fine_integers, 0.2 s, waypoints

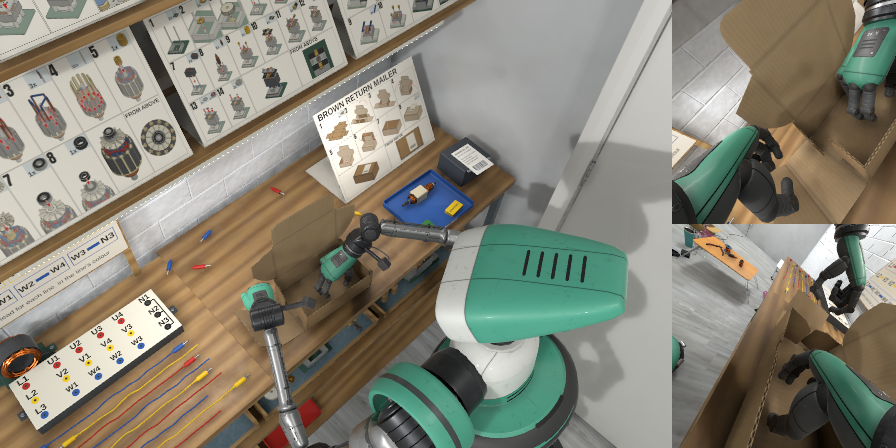R 499 -28 17, 2 0 -100, 21 98 0, 49, tips 14 14 124, 23 78 125, 7 78 125, -10 40 67, -21 39 59. L 537 177 91, 8 -5 -100, -90 43 -9, 16, tips 17 -25 106, 17 -69 107, 6 -43 74, -10 -40 66, -21 -39 59. Base. Camera -110 576 1410, 44 -43 -79, -69 -73 1
49854,-2766,1735,3354,31004,-9,4873,1420,1396,12435,2346,7766,12500,656,7771,12517,-970,4045,6665,-2142,3933,5946,53656,17738,9087,-16550,26195,-1296,1641,1677,-2495,10624,1708,-6924,10744,596,-4347,7400,-960,-4018,6618,-2115,-3897,5944,0,0,0

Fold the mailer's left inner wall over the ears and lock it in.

49862,-2891,904,3357,31050,85,4616,1621,1744,12435,2347,7766,12502,656,7806,12519,-970,4033,6712,-2128,3934,5952,53829,18747,8853,-14222,27536,-1631,1707,1669,-2475,10632,1705,-6923,10738,596,-4351,7414,-963,-4023,6635,-2095,-3920,5935,8,3,4
